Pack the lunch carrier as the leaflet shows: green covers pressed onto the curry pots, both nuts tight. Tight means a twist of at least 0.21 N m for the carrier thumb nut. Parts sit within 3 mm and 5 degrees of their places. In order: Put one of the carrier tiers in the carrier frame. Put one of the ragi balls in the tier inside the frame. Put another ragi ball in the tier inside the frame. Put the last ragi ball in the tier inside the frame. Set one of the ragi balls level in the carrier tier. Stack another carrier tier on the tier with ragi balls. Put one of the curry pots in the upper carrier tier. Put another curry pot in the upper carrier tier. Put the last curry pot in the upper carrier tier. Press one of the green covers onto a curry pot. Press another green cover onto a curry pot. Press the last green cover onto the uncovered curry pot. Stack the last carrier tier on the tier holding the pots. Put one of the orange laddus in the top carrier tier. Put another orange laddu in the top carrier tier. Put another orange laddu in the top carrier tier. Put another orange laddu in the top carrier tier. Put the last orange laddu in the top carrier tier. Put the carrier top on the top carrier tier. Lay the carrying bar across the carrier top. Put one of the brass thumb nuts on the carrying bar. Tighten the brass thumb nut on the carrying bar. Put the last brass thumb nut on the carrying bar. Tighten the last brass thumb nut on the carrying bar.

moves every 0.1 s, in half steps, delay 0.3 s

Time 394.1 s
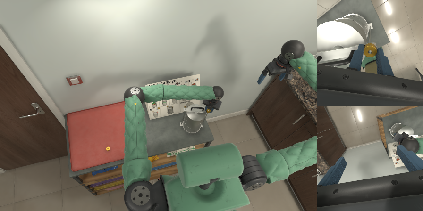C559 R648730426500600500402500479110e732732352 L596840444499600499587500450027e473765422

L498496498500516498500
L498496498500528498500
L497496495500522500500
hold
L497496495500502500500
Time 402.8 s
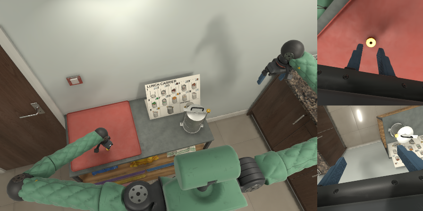C559 R648730426500600500402500479110e732733352 L420884396500600500420500560031e352772306

L500498500
hold
L500498498
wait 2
L500512500500500500511
L500526502
L500544502
L497554504
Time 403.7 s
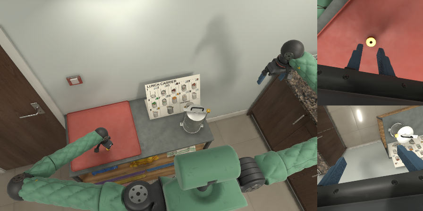C559 R648730426500600500402500479110e732733352 L420884396500600500420500560031e352772306

L500550502
L498536500
L500522498
L499514496
hold
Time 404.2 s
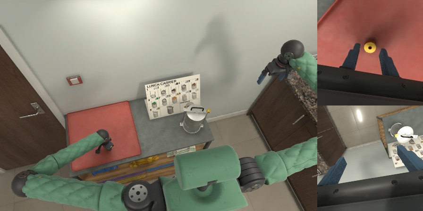C559 R648730426500600500402500479110e732733352 L420895397500600499420500560042e354776311

hold
hold
L500498500502502500460
L500498500502502500460
L500498498500500500464
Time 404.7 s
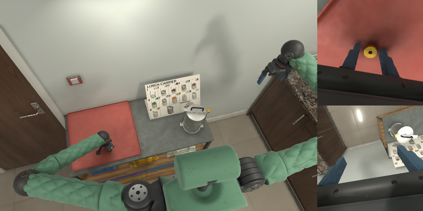C559 R648730426500600500402500479110e732733352 L420899397500600500420500560042e354778312

hold
L498496498
L498484498e500492508
L500468498
L500446498
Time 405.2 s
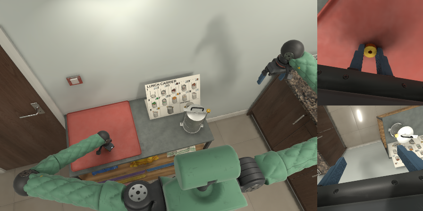C559 R648730426500600500402500479110e732733352 L420899397500600500420500560025e354778312

L502426498500496500500
L510406500500484500500
L519390506500472500500
L533386509500466500500e497468505
L544390515500466500500
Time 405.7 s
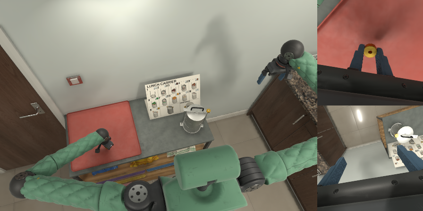C559 R648730426500600500402500479110e732733352 L421887397500600500419500558025e353774309

L557400520498466500500
L569412524498464498500
L582424528500464498500
L590436530500466500500
L600446532500466500500e530500608
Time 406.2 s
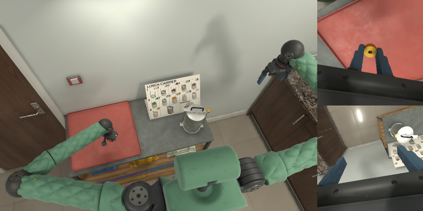C559 R648730426500600500402500479110e732733352 L432860401500600500405500531025e352767309

L603456535500464500500e534496615
L605464537500464500500e542502618
L607470538500466498500e550510618
L607472536500466498500e556508617
L607474536500464498500e562506616
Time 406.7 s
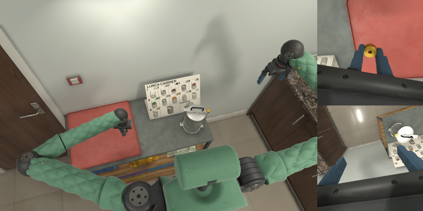C559 R648730426500600500402500479110e732733352 L456846410499600500400499500025e358766331

L607472536502464500500e565506613
L607472536502464500500e572506610
L607472536500466498500e577506605
L605472537500466498500e582506600
L607474538500464498500e585506596
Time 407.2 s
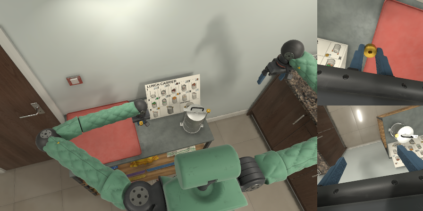C559 R648730426500600500402500479110e732733352 L485839421499600500405500469025e372767360

L609476536500464500500e593506596
L609476536502464500500e596504590
L609478538502464500500e599506585
L609478538500464498500e599506577
L609480536500466498500e602508571
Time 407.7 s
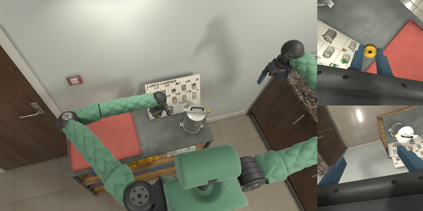C559 R648730426500600500402500479110e732733352 L512833431500600500419499441025e392768385

L609482536502466498500e609504568
L605486535502466500500
L590490530502470500500
L575492525500474498500
L556494517500480498500
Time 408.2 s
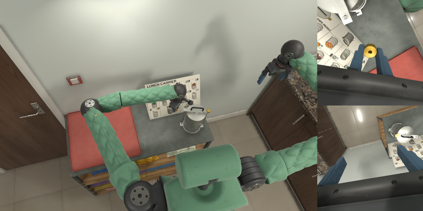C559 R648730426500600500402500479110e732733352 L538829440500600500440500420025e417768404

L536494511500488498500
L518496504502494500500
hold
hold
hold
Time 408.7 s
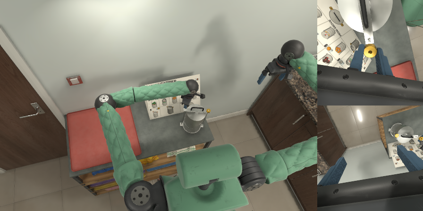C559 R648730426500600500402500479110e732732352 L557828447500600500458500409025e434769412

hold
hold
hold
L496496497
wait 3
L498500498
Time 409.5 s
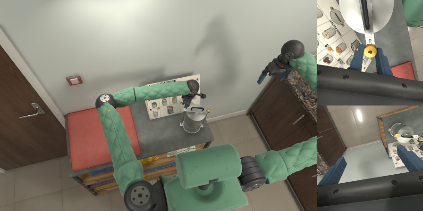C559 R648730426500600500402500479110e732732352 L557828447499600500458500409025e435769413

L498504498
L498508498
L497508495e506508501
L497508495e506508501
L496508497e506508501
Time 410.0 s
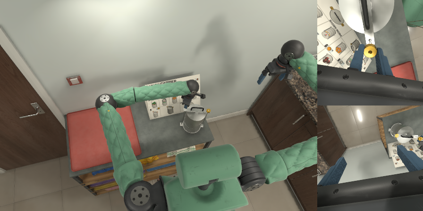C559 R648730426500600500402500479110e732732352 L557829447500600500458500409025e435770413

L498510498e511508504
L498508498
L498510498
L498508498
L499508496
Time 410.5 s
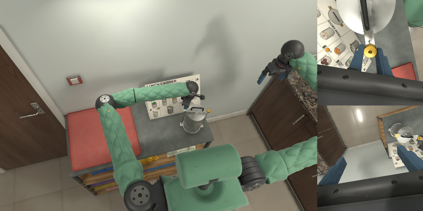C559 R648730426500600500402500479110e732732352 L557832447500600500458500409025e435771412

L499508496
L498510498
L498510498
L498508498
L497508495
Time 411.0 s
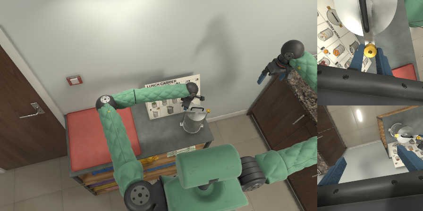C559 R648730426500600500402500479110e732732352 L557835447500600500458500409025e435772412

L497508495
L498508498
L498510498
L498510498
L498508498
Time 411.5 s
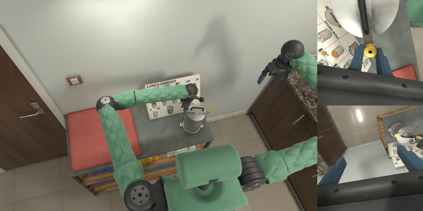C559 R648730426500600500402500479110e732732352 L557838447500600500458500409025e435774412

hold
hold
L498502498500544498500e509494504
L498502498500588500500
L498502498500610500500
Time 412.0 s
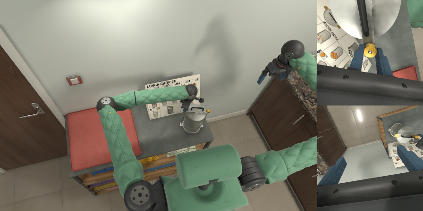C559 R648730426500600500402500479110e732732352 L557840447500600500458500409025e436776412

L498502498500612500500e509486506
L498502498500616500500
L498502498500612500500
L498502498500614500500e513488507
L498502498500614500500
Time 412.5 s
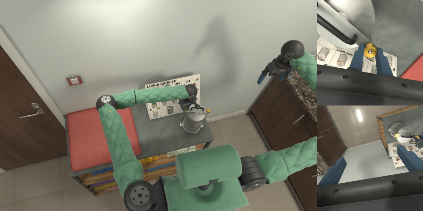C559 R648730426500600500402500479110e732732352 L557840447500600500406500465025e436772413

L498502498500614500500
L498502498500612500500e509494504
L498502498502612500500
L498502498502614500500e511490504
L498502498500614500500
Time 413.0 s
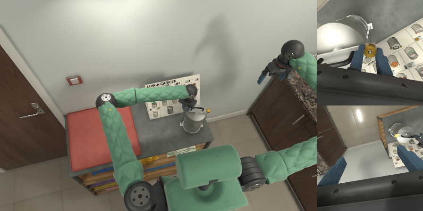C559 R648730426500600500402500479110e732732352 L557840447500600500420500560025e436768413

L498502498500614500500e515488507
L498502498502614500500
L498502498502612500500
L498502498500612500500e511496504
L498502498502612500500
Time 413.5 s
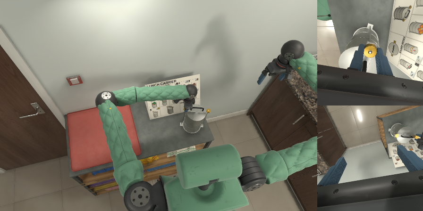C559 R648730426500600500402500479110e732732352 L557840447500600500507500600025e437764414

L498502498502612500500
L498502498500614500500e509496504
L498502498500612500500
L498502498502612500500
L498502498502614500500e509496504
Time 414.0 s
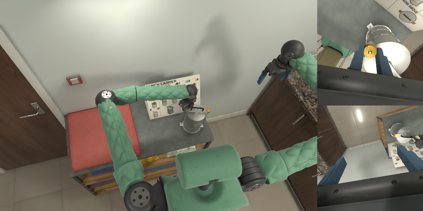C559 R648730426500600500402500479110e732732352 L557840447500600500587500548025e437762414

L498502498500612500500
L498502498500612500500
L498500498500604500500e511500504
L498500498500568500500
hold
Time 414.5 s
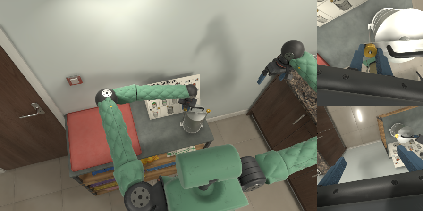C559 R648730426500600500402500479110e732732352 L557840447500600500592500462025e437759414

hold
hold
L498496498
hold
hold
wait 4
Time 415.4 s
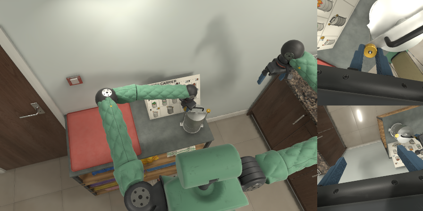C559 R648730426500600500402500479110e732732352 L557840447500600500563500422025e437758414

hold
L498496498500500500514
L498496498500500500507
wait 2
L499498496500490500500
L499500496502452500500
L497502495502410500500e507514504
L496500497500388500500
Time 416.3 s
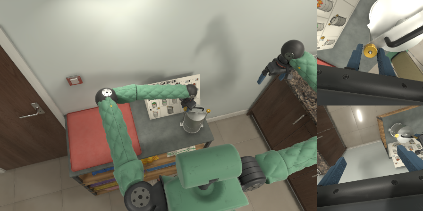C559 R648730426500600500402500479110e732732352 L557840447500600500563500422032e437757414

L498498498500386498500
L500494498500386498500e510512502
L499498496500386500500
L498496498500384500500
L499502496500386500500e508522502
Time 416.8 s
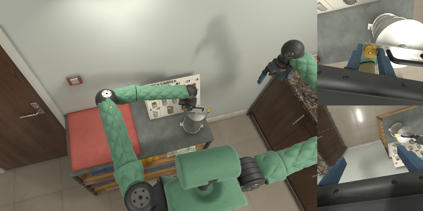C559 R648730426500600500402500479110e732733352 L557841447500600501600500493032e437760414

L498496498500384500500
L498494500500388500500e511508504
L496498497500386500500
L498496498500386500500
L498494498500386500500e506516501
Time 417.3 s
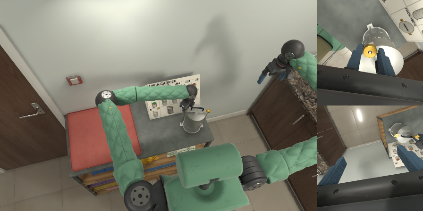C559 R648730426500600500402500479110e732731352 L557840447500600500565500576032e437762414

L499498496500384500500
L499496496500384500500e506516501
L499498496500384500500
L498496500500388500500
L498498498500388500500e508520502
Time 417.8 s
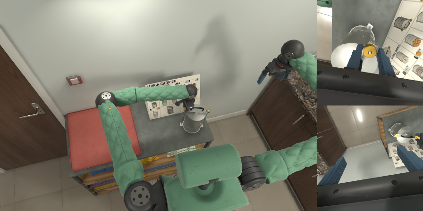C559 R648730426500600500402500479110e732732352 L557840447500600500460500592032e436765413

L498498498500384498500
L498496498502386500500e510518502
L496496497500386500500
L498496498500386500500e510518502
L499498496500384498500
